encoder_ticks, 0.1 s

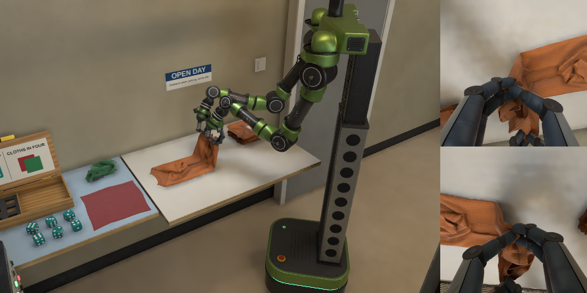R joints -12 25 82 27 -77 137, 640 -52 949, 0 0 -100, -55 -83 0, 0, tips 0 -4 140, 12 7 144, -12 9 144. L joints -27 14 98 -29 -85 -134, 557 38 950, -1 0 -100, 92 39 -1, 0, tips 0 1 139, 12 -7 144, -12 -2 142. Torso joints 694. Base. Camera 177 1736 1981, 18 -84 -52, -98 -20 -1
1911,2330,2982,2360,1166,3602,0,0,-4,140,12,7,144,-12,9,144,1740,2211,3160,1713,1084,519,0,0,1,139,12,-7,144,-12,-2,142,694,0,0,2048

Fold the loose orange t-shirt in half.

1910,2332,2977,2360,1169,3602,0,0,15,129,12,-10,135,-12,-10,135,1741,2212,3157,1714,1086,518,0,0,-16,129,12,11,135,-12,10,135,694,3,3,2048
